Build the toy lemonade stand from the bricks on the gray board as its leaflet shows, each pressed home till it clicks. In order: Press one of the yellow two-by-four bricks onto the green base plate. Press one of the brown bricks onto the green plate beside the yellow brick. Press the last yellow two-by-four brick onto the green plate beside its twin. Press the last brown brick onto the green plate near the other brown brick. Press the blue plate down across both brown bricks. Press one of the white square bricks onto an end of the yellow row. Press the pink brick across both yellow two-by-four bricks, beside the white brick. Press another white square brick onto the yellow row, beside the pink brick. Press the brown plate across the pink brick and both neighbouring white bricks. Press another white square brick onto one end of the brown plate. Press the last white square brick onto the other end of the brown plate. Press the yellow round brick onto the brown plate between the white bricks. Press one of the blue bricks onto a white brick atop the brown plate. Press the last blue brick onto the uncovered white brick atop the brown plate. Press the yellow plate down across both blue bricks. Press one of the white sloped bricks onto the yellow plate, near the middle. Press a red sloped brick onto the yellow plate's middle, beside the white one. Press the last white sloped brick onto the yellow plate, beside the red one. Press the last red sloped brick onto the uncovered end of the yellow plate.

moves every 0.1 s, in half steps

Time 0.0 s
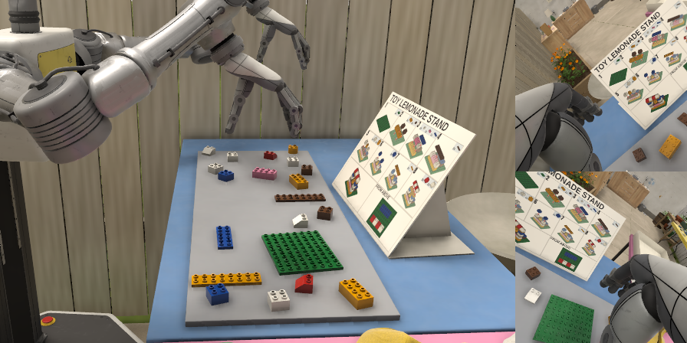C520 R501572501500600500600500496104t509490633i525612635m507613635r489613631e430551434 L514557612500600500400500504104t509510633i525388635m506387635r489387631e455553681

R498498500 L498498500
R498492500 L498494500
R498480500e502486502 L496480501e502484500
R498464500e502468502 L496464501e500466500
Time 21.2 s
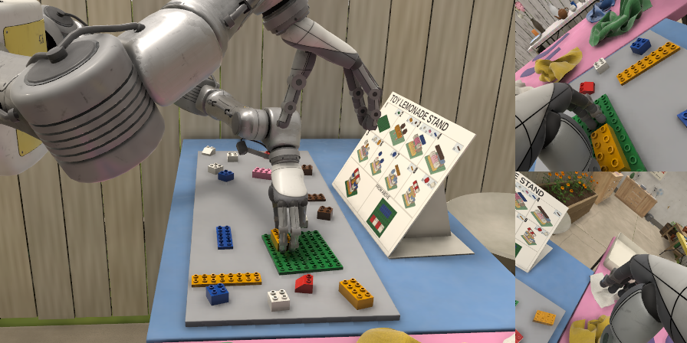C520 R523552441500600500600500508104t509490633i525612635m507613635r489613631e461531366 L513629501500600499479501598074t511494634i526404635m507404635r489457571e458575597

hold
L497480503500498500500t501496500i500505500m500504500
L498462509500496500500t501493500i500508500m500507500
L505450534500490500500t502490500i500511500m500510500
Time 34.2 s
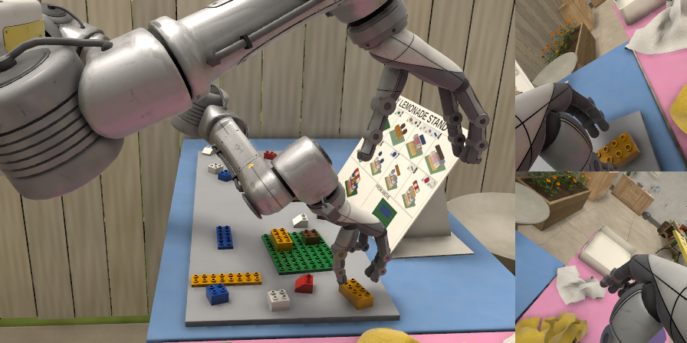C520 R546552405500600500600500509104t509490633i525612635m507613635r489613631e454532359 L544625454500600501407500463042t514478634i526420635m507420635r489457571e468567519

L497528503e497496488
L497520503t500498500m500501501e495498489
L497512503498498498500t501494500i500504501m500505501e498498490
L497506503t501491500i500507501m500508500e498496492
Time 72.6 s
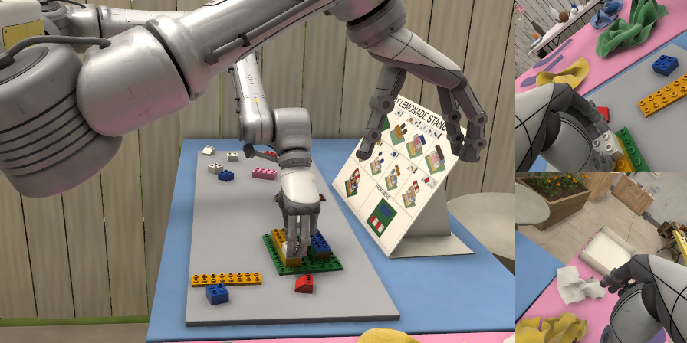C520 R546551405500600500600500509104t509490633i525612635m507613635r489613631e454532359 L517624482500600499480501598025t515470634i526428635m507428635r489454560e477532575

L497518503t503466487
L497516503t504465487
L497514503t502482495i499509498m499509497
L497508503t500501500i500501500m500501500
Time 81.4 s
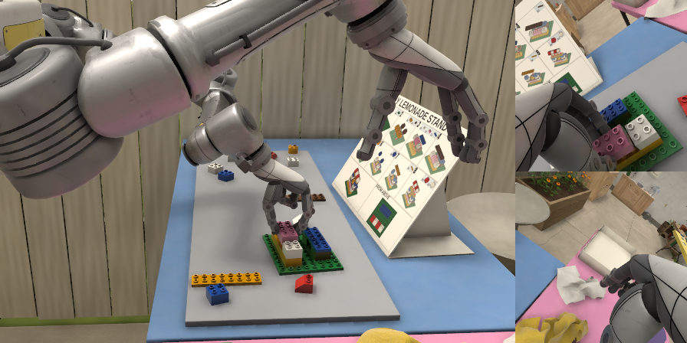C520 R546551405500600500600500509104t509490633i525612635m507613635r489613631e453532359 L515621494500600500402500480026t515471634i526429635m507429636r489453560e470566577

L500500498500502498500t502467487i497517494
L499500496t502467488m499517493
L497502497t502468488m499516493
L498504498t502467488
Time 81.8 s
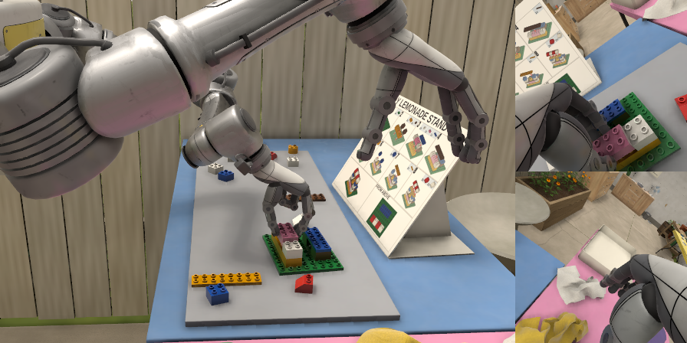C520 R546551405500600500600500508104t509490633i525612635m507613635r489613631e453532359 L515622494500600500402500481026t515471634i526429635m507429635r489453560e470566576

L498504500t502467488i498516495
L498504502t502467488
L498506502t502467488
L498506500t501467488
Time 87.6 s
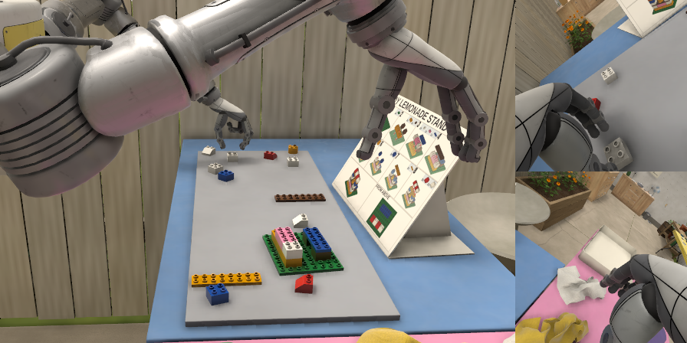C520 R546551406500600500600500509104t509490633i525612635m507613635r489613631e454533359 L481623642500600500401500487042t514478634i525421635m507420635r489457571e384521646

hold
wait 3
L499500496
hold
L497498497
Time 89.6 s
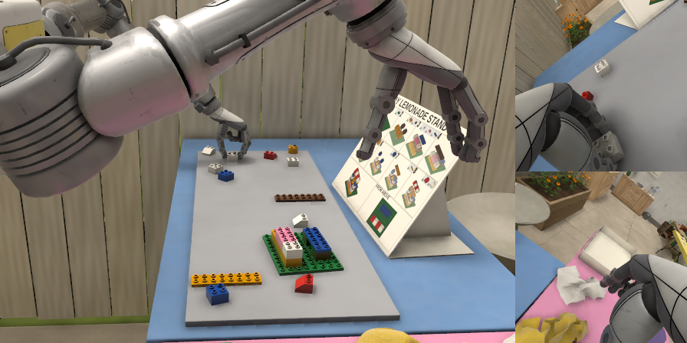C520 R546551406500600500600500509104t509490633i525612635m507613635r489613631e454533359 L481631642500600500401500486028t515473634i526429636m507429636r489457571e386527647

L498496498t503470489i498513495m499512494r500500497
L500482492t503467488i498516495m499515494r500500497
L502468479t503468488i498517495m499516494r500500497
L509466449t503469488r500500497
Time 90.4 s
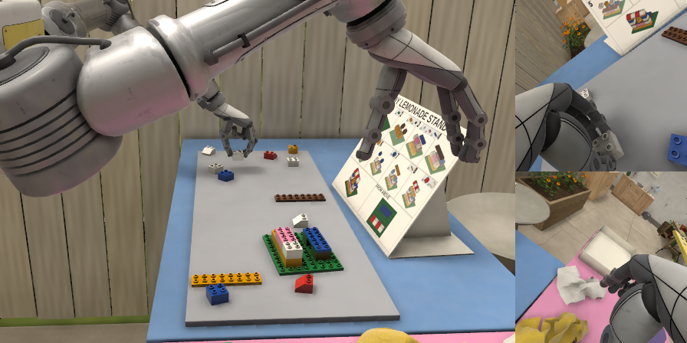C520 R546551406500600500600500508104t509490633i525612635m507613635r489613631e454533359 L486623622500600500401500485026t515470633i526429635m506429634r489456564e391526646

L528488375500498500500t503468488
L528490375t503468488r500499498
L527492373t502468488
L527492373500500500500t502468488r500498499e594556473
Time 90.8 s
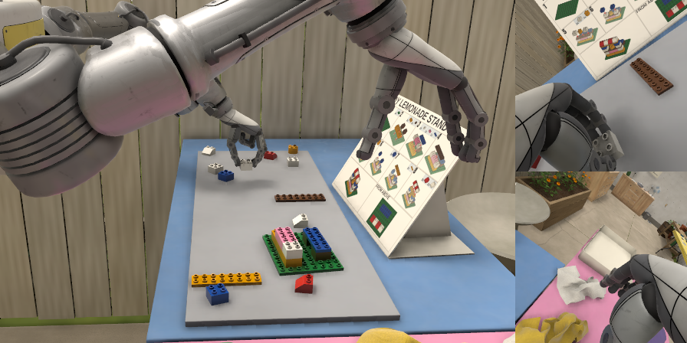C520 R546551406500600500600500509104t509490633i525612635m507613635r489613631e454532359 L493620591500600500401500484026t515470634i526429635m506429634r489455561e406538644

L527494373500498500500t502468488e602554463
L528494375t502468488
L528496375t502468488
L528496375500498500500t502468488e607554429
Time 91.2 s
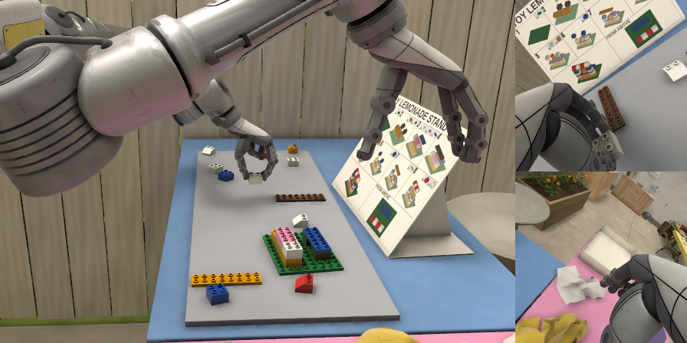C520 R546551406500600500600500509104t509490633i525612635m507613635r489613631e454532359 L499619563500600500401500483026t515470634i526429635m506429634r489453560e429551634

L528496375t502468488e605546420
L528496375t502468488e599542411
L527498373500500500500t502468488m500515494e593538402
L525498374500498500500t502468488e587532393
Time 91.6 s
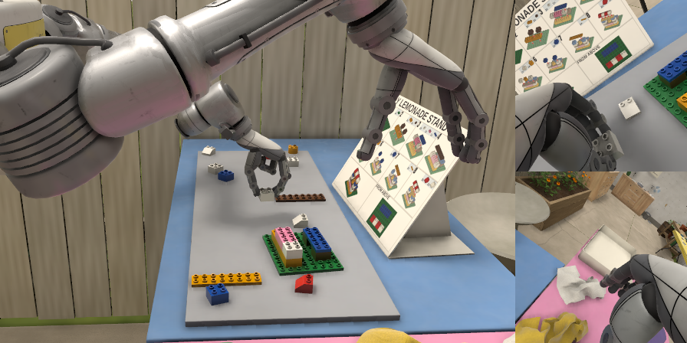C520 R546551405500600500600500508104t509490633i525612635m507613635r489613631e454532359 L506619535500600500402500482026t515470634i526429635m506429634r489453560e451560615

L526498378t502468488e576526391
L523502391t502468488e560524399
L519504408t502468488e544518412
L513506438498498498500t502468488e527512439
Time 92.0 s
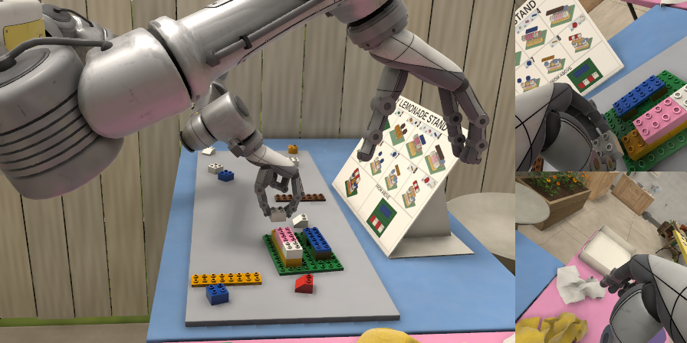C520 R546552405500600500600500508104t509490633i525612635m507613635r489613631e453532359 L512620511499600501402500481026t515470634i526429635m507428635r489453560e464565592

L507508466t502468488
L501506487t502468488
Lt502468488
Lt502468488
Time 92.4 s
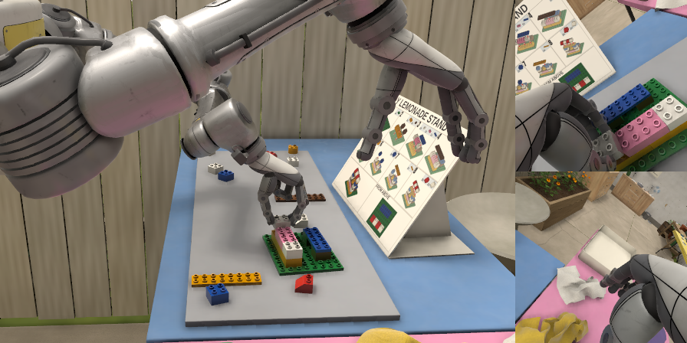C520 R546551405500600500600500509104t509490633i525612635m507613635r489613631e453532359 L513621506500600500402500480026t515470634i526429635m507428635r489453560e466566588

Lt502468488
Lt502468488
Lt501468488
L497498505t501468488
L497498507t501468488
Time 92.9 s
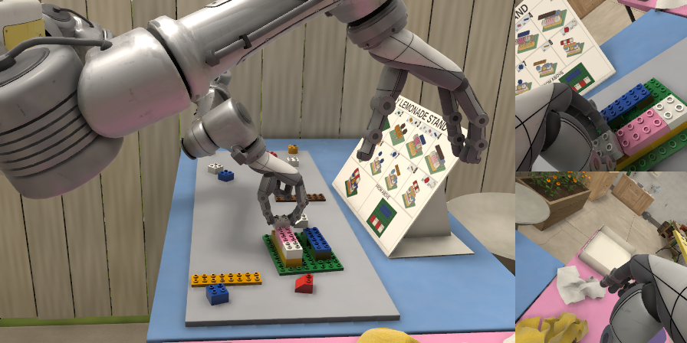C520 R546552405500600500600500508104t509490633i525612635m507613635r489613631e453532359 L513621506500600500402500480026t515470634i526429635m507428635r489453560e466566588

Lt501468488
Lt501468488
Lt501468488
Lt501468488
L498498498t501468488
L497500497t501468488
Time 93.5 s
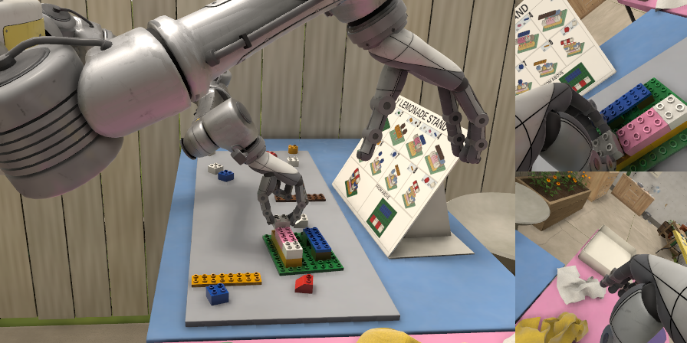C520 R546551405500600500600500508104t509490633i525612635m507613635r489613631e453532359 L513621506500600500402500480026t515470634i526429635m507428635r489453560e466566588

L497502497t501468488
L498504498t501468488
L498504500t501468488
L498504500t501468488
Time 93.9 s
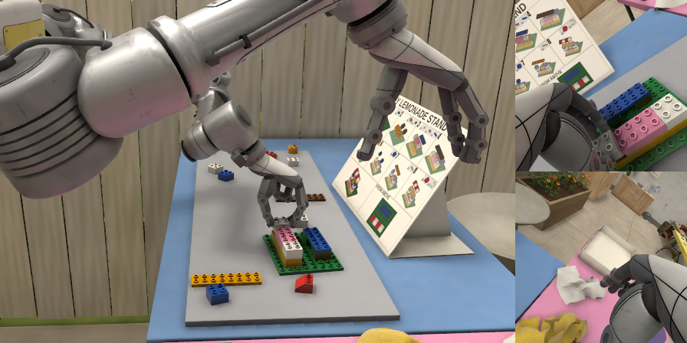C520 R546551405500600500600500508104t509490633i525612635m507613635r489613631e453532359 L513623505500600500402500480026t515470634i526429635m507428635r489453560e466567587

L498506500t501468488
L498506500t501468488
L498504500t501468488
Lt501468488
Lt501468488
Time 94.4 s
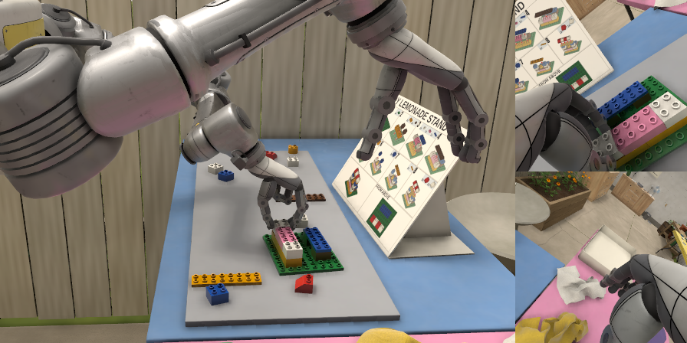C520 R546551405500600500600500509104t509490633i525612635m507613635r489613631e453532359 L513624505500600500402500480026t515470634i526429635m507429634r489453560e466568587

Lt501468488
Lt501468488
L498504502t501468488
L498510502t501468488
L498516502t501468488
L498518502t501468488
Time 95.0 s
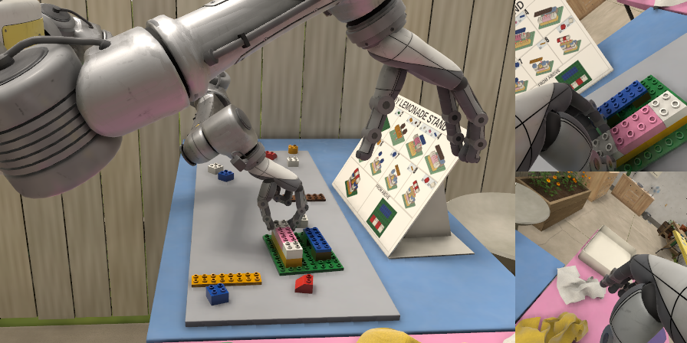C520 R546551405500600500600500509104t509490633i525612635m507613635r489613631e454532359 L513625505500600500402500480026t515470633i526429635m507429634r489453560e465569587

L498516500t501468488
Lt501468488m499514495
L497512503t500483495i499508498m500507498
L498506502t500501500i500500501m500501500
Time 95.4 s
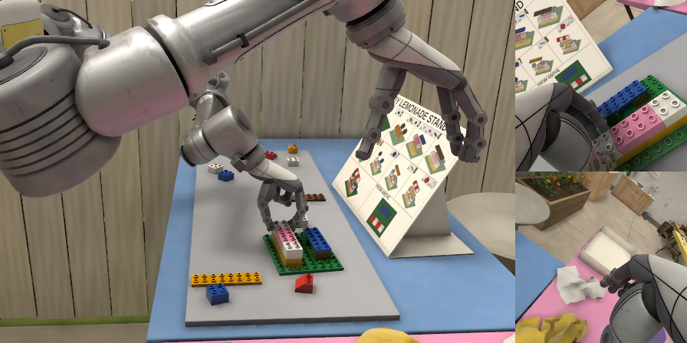C520 R546551405500600500600500509104t509490633i525612635m507613635r489613631e454532359 L513625505500600500402500480026t515471633i526429635m507429634r489453560e465569587

L498502502i500499500m500499500
L496498501
L496486501t500499500i500499500m500499500
L496474501t500500499i500499500m500499500
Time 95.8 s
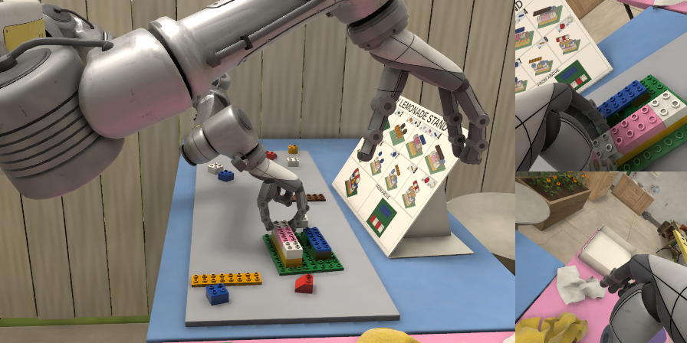C520 R546552405500600500600500508104t509490633i525612635m507613635r489613631e454532359 L513624505500600500402500480030t515473634i526427635m507427635r489453560e466569587

L497468503t499504500i500495500m500495500e508478500
L498470502t499506500i500494500m500493500r500502505
L498478502m500495500
Lr500501506
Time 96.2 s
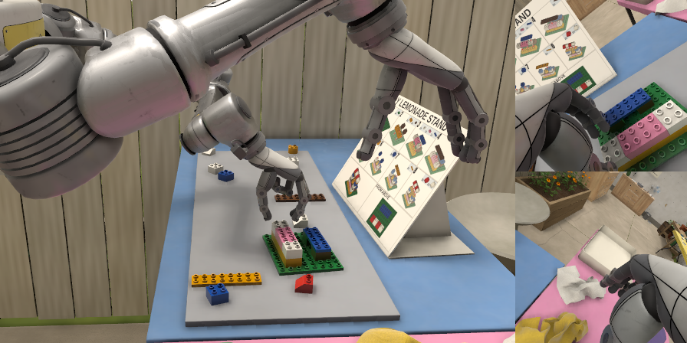C520 R546551405500600500600500508104t509490633i525612635m507613635r489613631e453532359 L513619505500600500402500480040t514477634i526422635m507421635r489455563e467565588

Lr500501506
hold
Lt500500501m500500501r500501503
Li499498501m500501500
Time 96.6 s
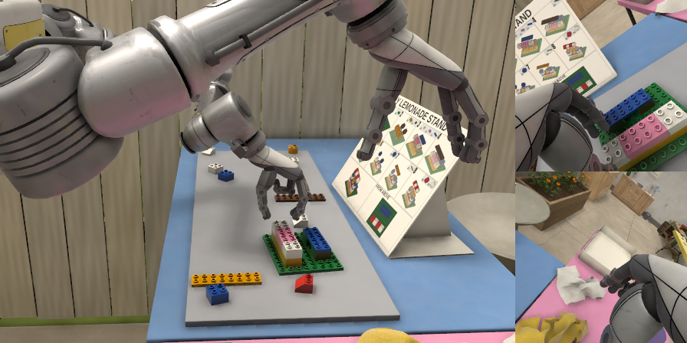C520 R546551405500600500600500509104t509490633i525612635m507613635r489613631e453532359 L513618505500600500402500480042t514479634i526421635m507420635r489456570e467565588

Lt499507502i498490502m499509496
Lt497518502i496481502m498524478r500500501
Lt496526499i493474499m499530458
Lt497523497i494479497m501520454
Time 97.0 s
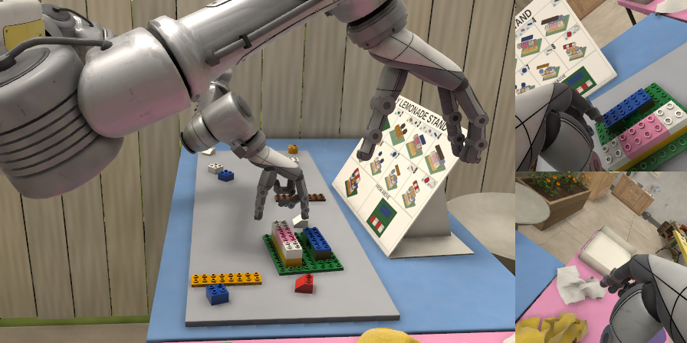C520 R546551405500600500600500509104t509490633i525612635m507613635r489613631e453532359 L513618505500600500402500480062t510500635i520395637m506450601r489456571e467565588

Li495488497
hold
Lm500500497
hold
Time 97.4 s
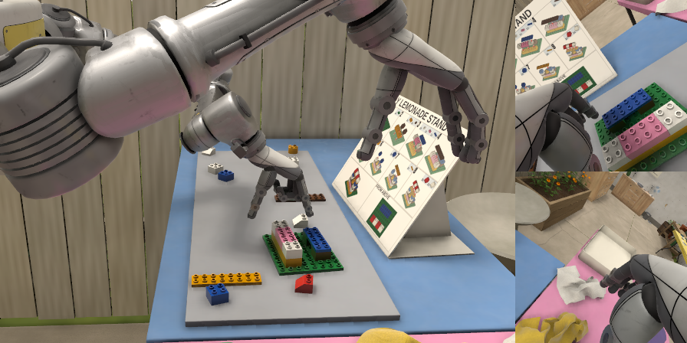C520 R546551405500600500600500509104t509490633i525612635m507613635r489613631e453532359 L513618505500600500402500480073t509510633i517388634m506453581r489456571e467565588

L500498508500504500500t501495501i500504501m500500499
L502498518500512500500t501491501i499508501
L503500534500526500500t502489500i500510500
L507502550500538498500t502490500i500510500
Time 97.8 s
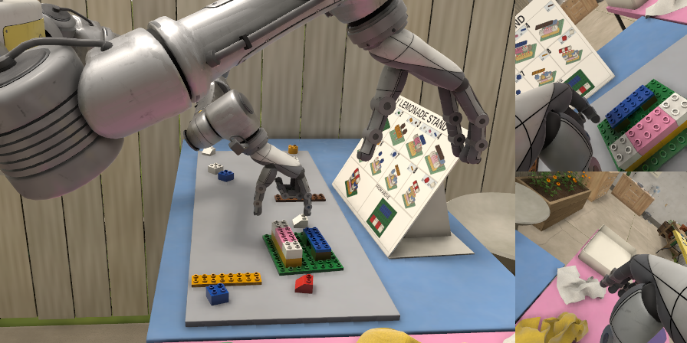C520 R546552405500600500600500509104t509490633i525612635m507613635r489613631e453532359 L514618510500600501400500494057t510499634i516399635m506453580r489456571e465563593

L510504565500548498500t502491499i500509499
L513504577498556498500t502491496i500510496e449458593
L512504581498562498500t503490492i500510492e442452592
L512504581498562498500t503490490i500510490e447448577
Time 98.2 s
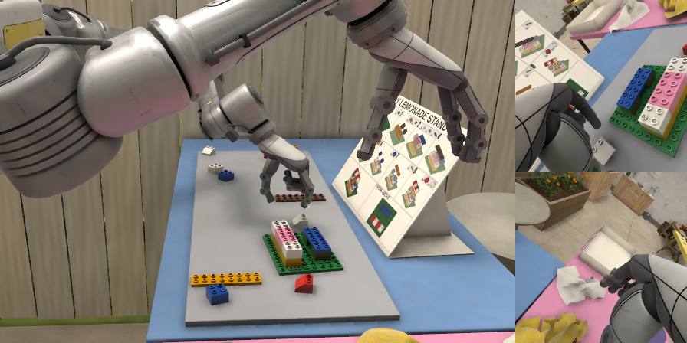C520 R546551405500600500600500509104t509490633i525612635m507613635r489613631e453532359 L517620526501600501407501537037t513486628i517413629m506453580r489456571e454555612

L514506581498562498500t502491492i500509492e455438563
L514506583496562499500t500495500i500505500m500500499r500500499e469426544
L512502573496556499500t500503502i500500499m501500500r500501500e485420524
L510500557496542499500t500501499i500501499e503422503
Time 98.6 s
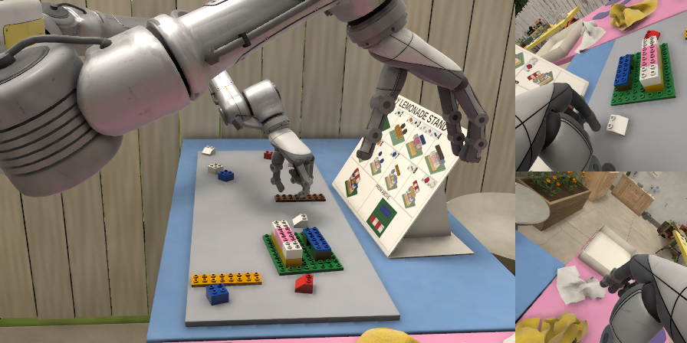C520 R546551405500600500600500508104t509490633i525612635m507613635r489613631e453532359 L520621541502600499429502570029t514481625i517419626m507453580r489456571e447540622

L508502545498532498500r500500501
L509500543500530498500t501496497e520430479
L510500545500530500500t500498500i501504499m499500500e517460482
L510502545500534500500t500490499i502512497m499500497r500500497e502520500
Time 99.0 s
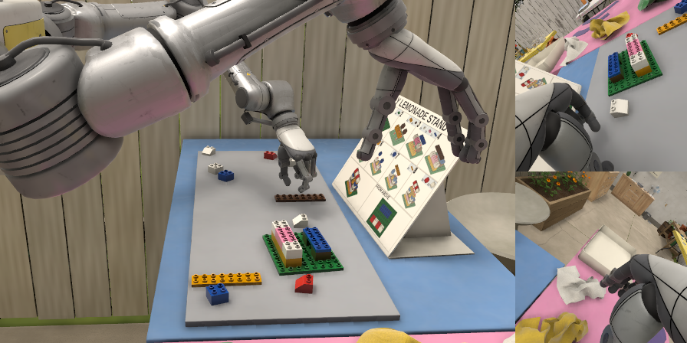C520 R546552405500600500600500509104t509490633i525612635m507613635r489613631e453532359 L523622552503600497450505586026t515479622i517422623m507453580r489457572e449527621

L506504544498538500500t500499500i500499500m499500500r500500499e488564513
L504504548498540502500m500500501e492568508
L506508554498542502500
L507510550498542502500r500500501
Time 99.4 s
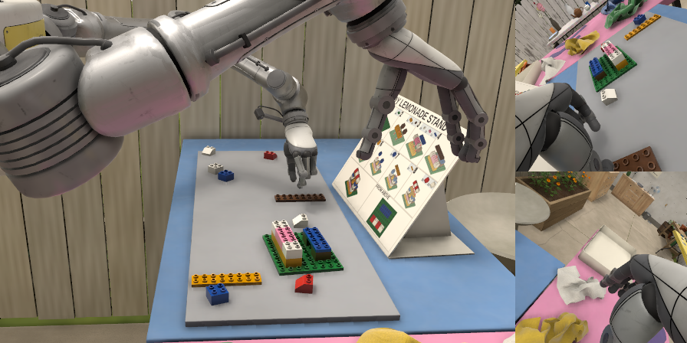C520 R546551406500600500600500509104t509490633i525612635m507613635r489613631e453532359 L524623561502600495475506597026t515478622i517420623m506453580r489457571e447539623

L504514536498530502500
L500514520500516502500
L498506509502508500500
L497500503
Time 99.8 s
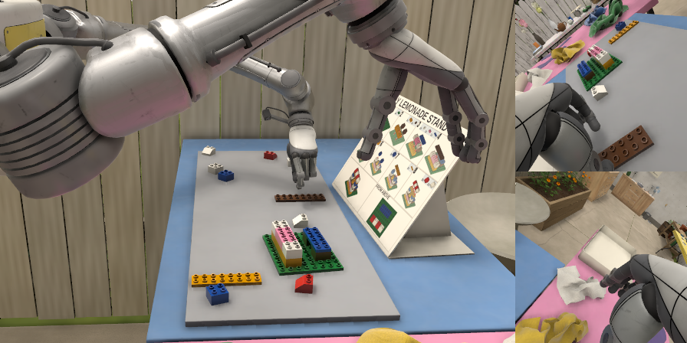C520 R546551406500600500600500509104t509490633i525612635m507613635r489613631e453532359 L525626567501600494490506599026t515479622i517420623m506453580r489457571e449545621

hold
hold
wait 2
L498498498
hold
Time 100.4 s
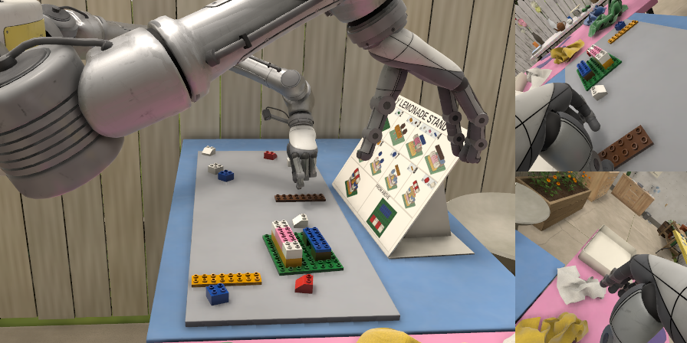C520 R546551406500600500600500509104t509490633i525612635m507613635r489613631e453532359 L525626566501600494490506599026t515479622i517420623m506453580r489457571e449545621

hold
L498520500
L498538500
L496538501
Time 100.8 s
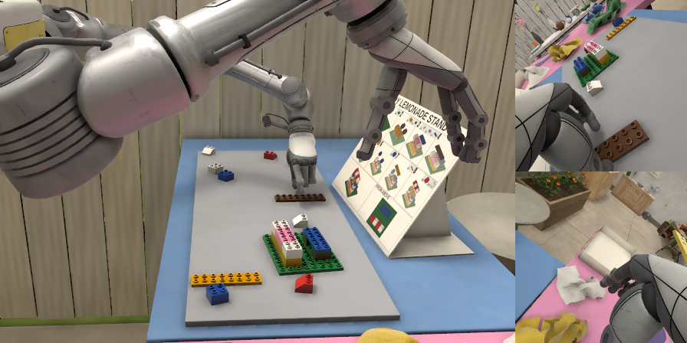C520 R546551405500600500600500508104t509490633i525612635m507613635r489613631e453532359 L525631566501600494490506599026t515479622i517420623m506453580r489457571e449548620

L496528501t500498500i500501500e510516488
L498518500500498500500i500502500
L498506500t500495499i500505499m500500498r500500498
L498502500500500500500t500500499i500500501m500500499r500500501
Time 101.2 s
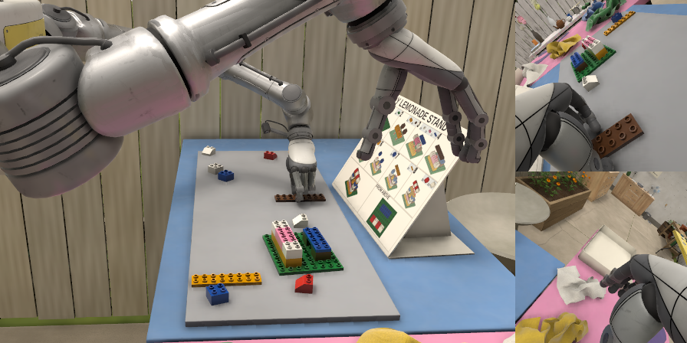C520 R546551405500600500600500509104t509490633i525612635m507613635r489613631e453532359 L525635567501600494489506599021t515475622i517423623m507453579r489457570e450550619

L498500500t500497500i500503500r500500499
Lt500501501i500499501m500500501r500500501
Lt500500501i500502500
Lt501496500i501504500
Lt501493500i501508500
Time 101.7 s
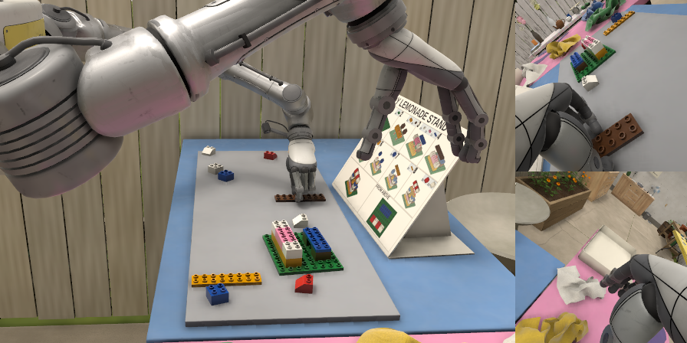C520 R546551405500600500600500509104t509490633i525612635m507613635r489613631e453532359 L525635567501600494490506599018t516474622i518426624m507453580r489457571e450550618

Lt502490500i501505500
Lt501496500i500502500
Lt500499499i500503498
Lt500497499i501506498m500500497r500500497
Lt500497499
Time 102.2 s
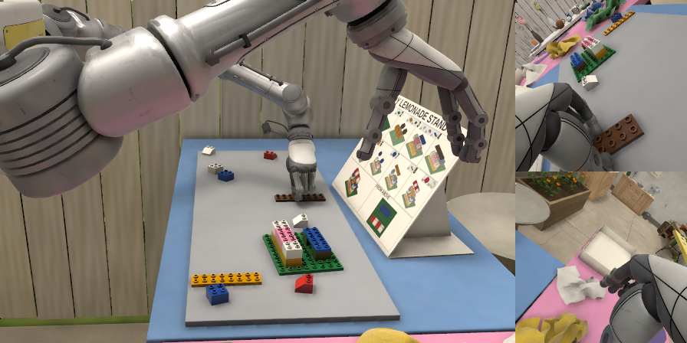C520 R546551406500600500600500509104t509490633i525612635m507613635r489613631e453532359 L525635566501600494490506599014t516471622i518429623m507453578r489457570e450550618

Lt500495499m500500496r500500497
Lt500495499m500500497r500500497
Lt500495499m500500497
Lt500495499m500500497r500499498
hold
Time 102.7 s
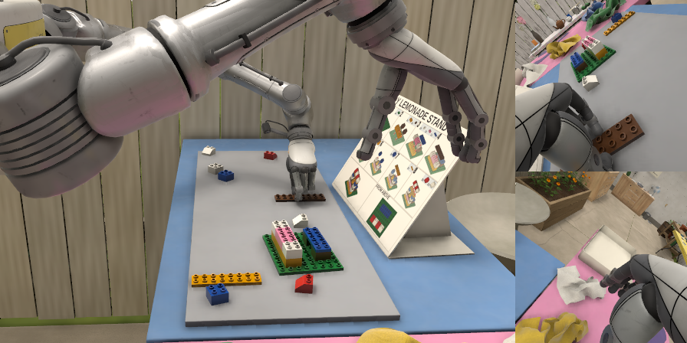C520 R546551405500600500600500509104t509490633i525612635m507613635r489613631e453532359 L525635566501600494489506599014t516471622i518429623m507453573r489456566e450550618

L498498500
L498490498
L497482495500498500500
L495474485500490500500t500495499r500499499
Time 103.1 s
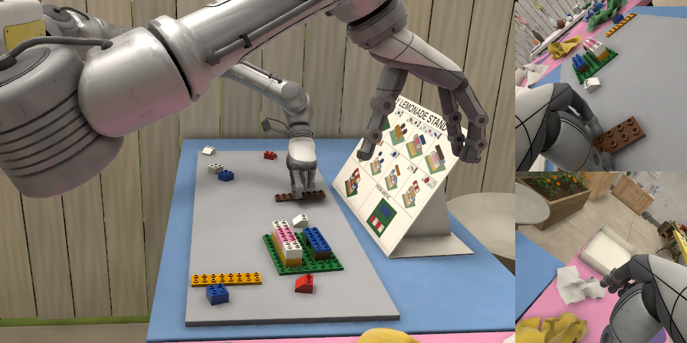C520 R546551406500600500600500509104t509490633i525612635m507613635r489613631e453532359 L525633565501600494488506599013t516470622i518429624m507453573r489456566e450549619

L494472473498482502500
L491472459498474502500t500494499i500506498m500500499r500500498
L493472450500468502500t501493498i501507497m500499498r500500498e504458501
L491472442498462502500e509444496
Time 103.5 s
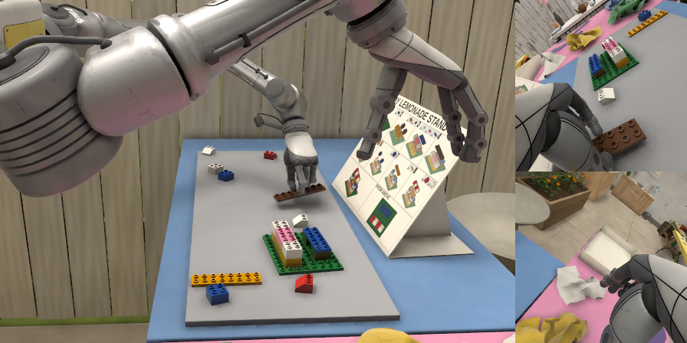C520 R546551406500600500600500508104t509490633i525612635m507613635r489613631e453532359 L524627556500600494467505594013t516470622i518429624m507452571r489455563e449541621

L491472439498460502500t501492497i502509497m500499497r500499498e516440488
L490476445498464500500e518438482
L492480453498470500500e523444474
L490482453498472502500t501492498m500500499r500499498e513474485
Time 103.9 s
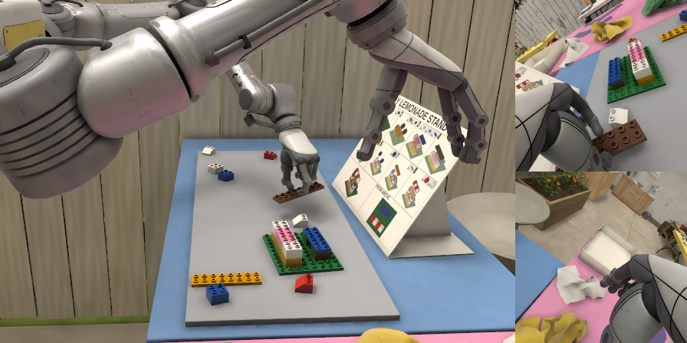C520 R546551405500600500600500508104t509490633i525612635m507613635r489613631e453532359 L523622544499600493444505582014t516470622i519430624m507451569r489454562e452527617

L486482446497470503500e495532507
Re507508505 L485484442496466501500e487574517
L490482443496460501500e492584508
L491480441496458501500e503576493
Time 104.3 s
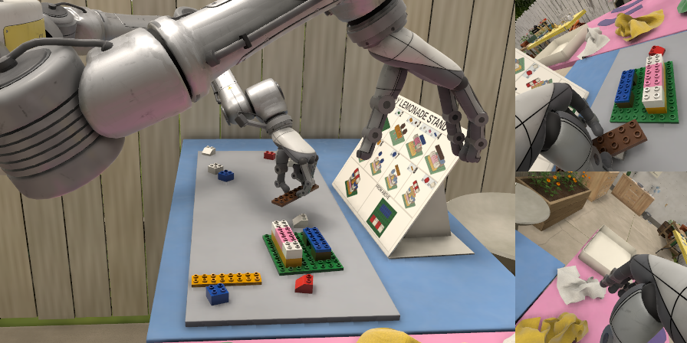C520 R546551406500600500600500508104t509490633i525612635m507613635r489613631e454533359 L520618531499600491424505564014t516470622i519430624m507451568r489453560e451537619

L490482437496458501500
L490482435496458499500
L490482435496458499500
L490484437496458501500
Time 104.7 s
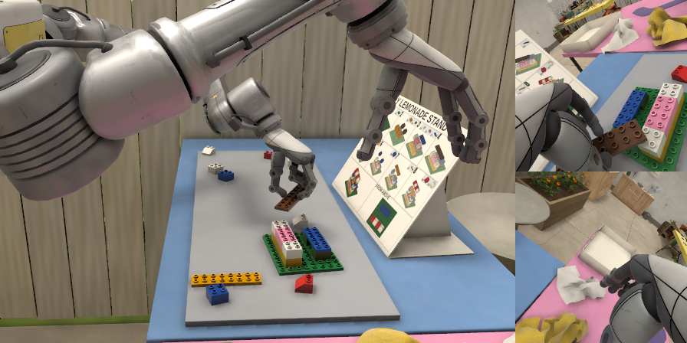C520 R546551405500600500600500508104t509490633i525612635m507613635r489613631e454533359 L519614517502599488407506537014t516470622i519430624m507451568r489453560e454551613

L488486437496458501500
L488488437496458501500e540534432
L488490437498458500500e542528423
L488492437498458500500e541530417
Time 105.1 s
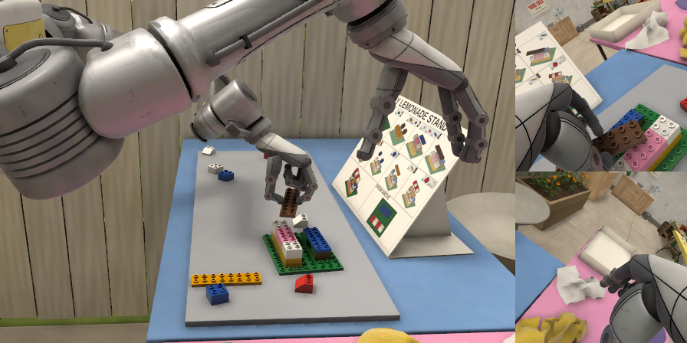C520 R546551405500600500600500509104t509490633i525612635m507613635r489613631e454533359 L517612503505599486400506506014t516470622i519430624m507451568r489453560e463558600

L490500443498462500500e535532417
L491506451500468500500e526530425
L492516463500476500500e517528439
L492528473500482500500e508530453
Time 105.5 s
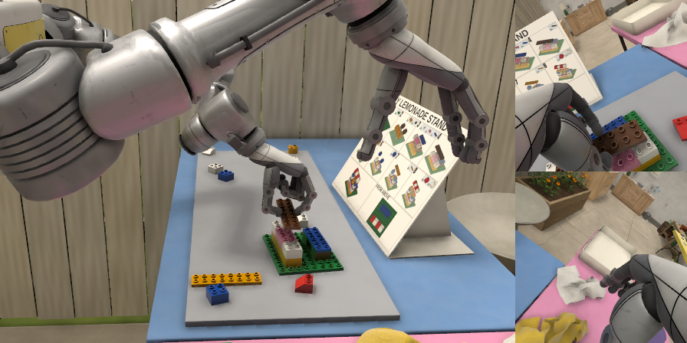C520 R546552405500600500600500509104t509490633i525612635m507613635r489613631e454533359 L515614492508599486402506484014t516470622i519430624m507451568r489453560e468565584

L495530487500490500500e502524471
L497524495
L498514500
L497504503500500498500
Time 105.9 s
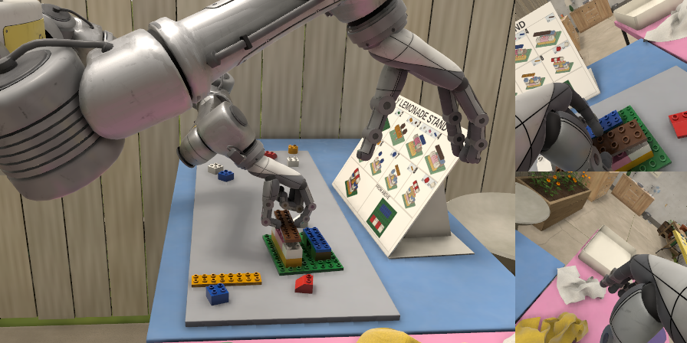C520 R546551405500600500600500509104t509490633i525612635m507613635r489613631e454533359 L515619491509599486402506481014t516470622i519430624m507451568r489453560e468569581

hold
hold
L498508502498494502500
L500516502495490505500
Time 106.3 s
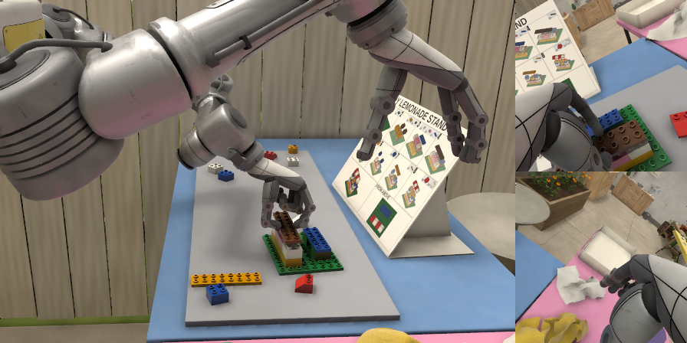C520 R546551405500600500600500508104t509490633i525612635m507613635r489613631e454533359 L515620491508599486403505478014t516470622i519430624m507451568r489453560e468570581

L500514502497492503500
L498508502
L498506502
L498504502
